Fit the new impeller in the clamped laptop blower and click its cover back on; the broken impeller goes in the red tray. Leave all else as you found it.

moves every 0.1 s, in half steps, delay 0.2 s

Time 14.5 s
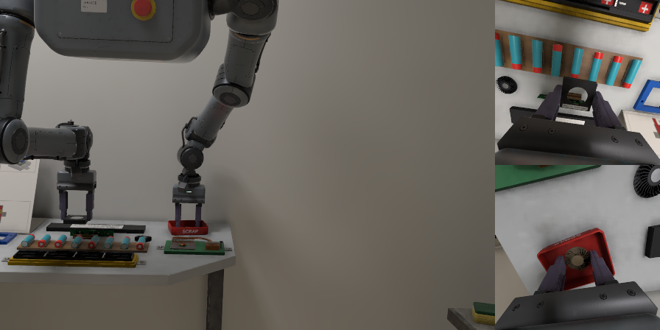C508 R459617685500600500400500493047e490507631 L387603645500600500400500493057e371541557

hold
hold
hold
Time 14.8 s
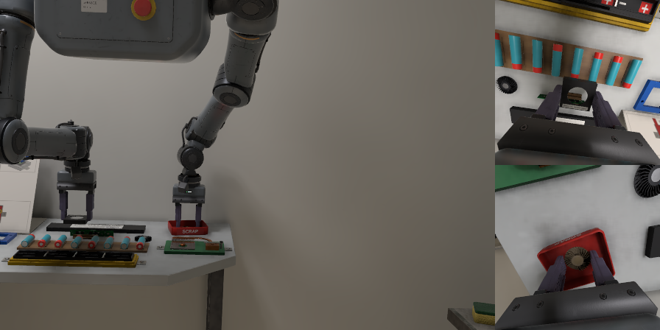C508 R459617685500600500400500493047e490507631 L387603645500600500400500493057e371541557

R500498500
R500482500
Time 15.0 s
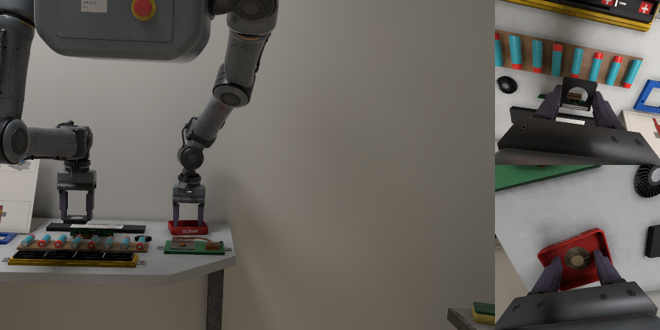C508 R459617685500600500400500493061e490507631 L387603645500600500400500493057e371541557

R498466499
R486462486
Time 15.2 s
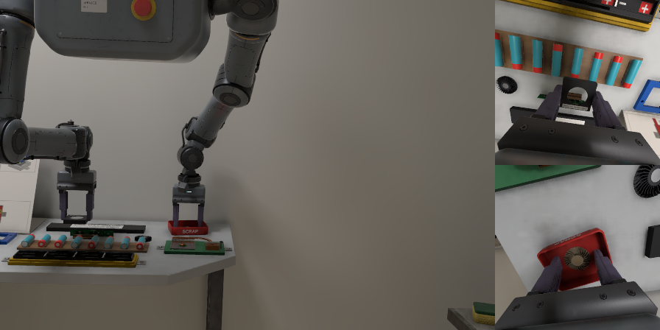C508 R459617685500600500400500493061e490507631 L387603645500600500400500493057e371541557

R469466466
R449478446
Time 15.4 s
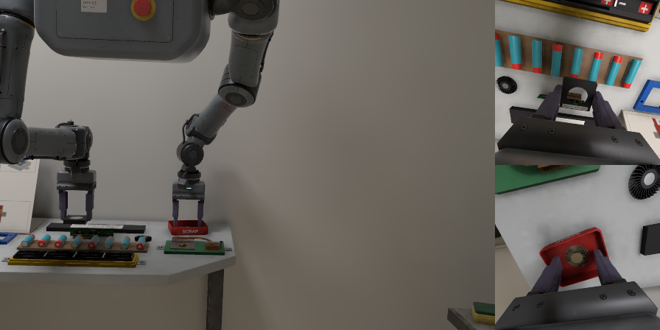C508 R459613685500600500400500493061e495507632 L387603645500600500400500493057e371541557

R438490437e501514490
R433498433
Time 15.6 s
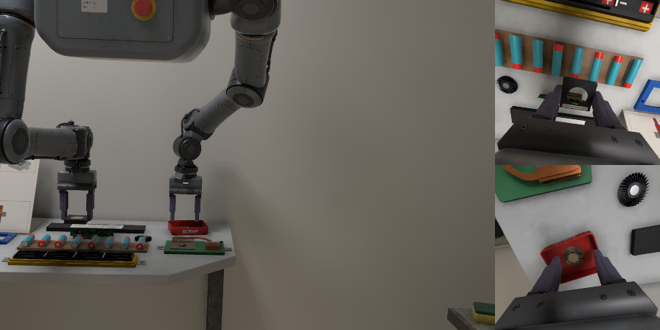C508 R455609682500600501400500493061e499508631 L387603645500600500400500493057e371541557

R438502437
R444504442
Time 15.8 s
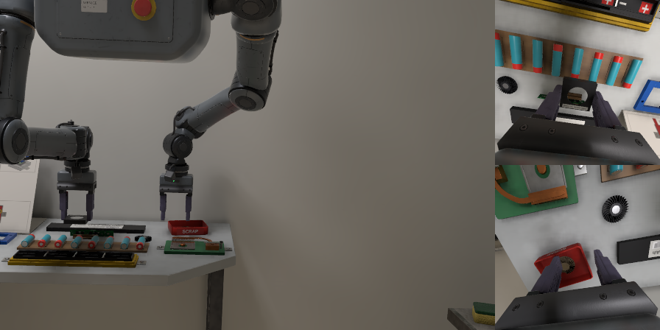C508 R449608675500600501400500493061e500509630 L387603644500600500400500493057e371541557

R452508449
R460512458
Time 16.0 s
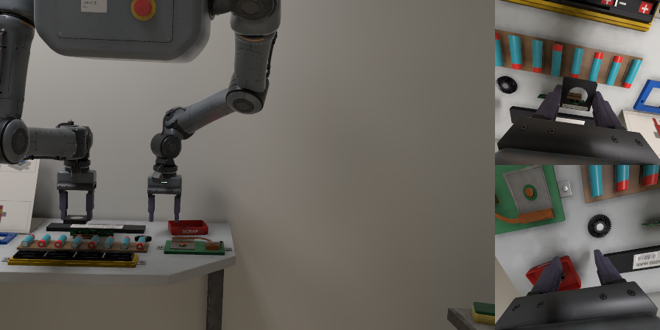C508 R441608668500600501400500493061e498511628 L387603645500600500400500493057e371541557

R467518467
R480522480
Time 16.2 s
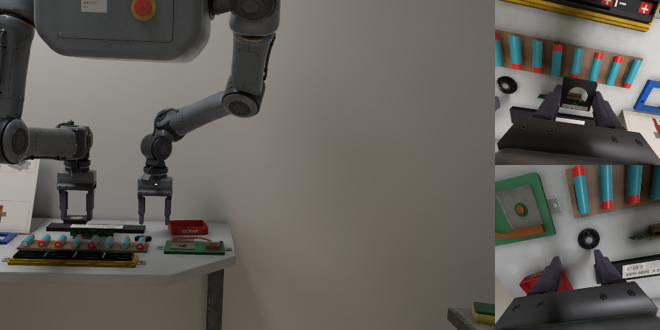C508 R436609662500600500400500493061e496513626 L387603645500600500400500493057e371541557

R491524489
R497516497
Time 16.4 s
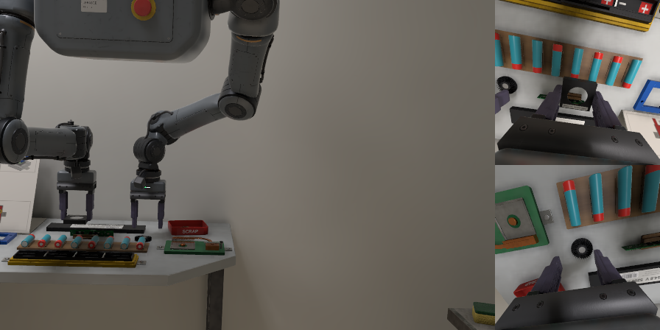C508 R432611658500600500400500493061e493515625 L387603644500600500400500493057e371541557

hold
hold
